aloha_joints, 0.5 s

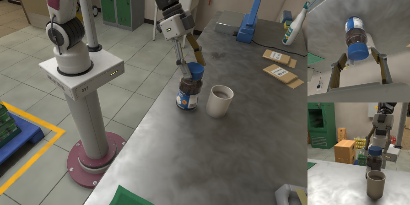R joints -20 10 114 -29 24 42, 562 141 174, 58 1 -81, -2 100 -1, 86. Camera 797 -386 539, -44 57 -69, 77 64 4
[-0.351, 0.172, 1.998, -0.499, 0.420, 0.731, 0.59]

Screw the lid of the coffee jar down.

[-0.234, 0.157, 2.017, 0.122, 0.346, -0.179, 0.59]
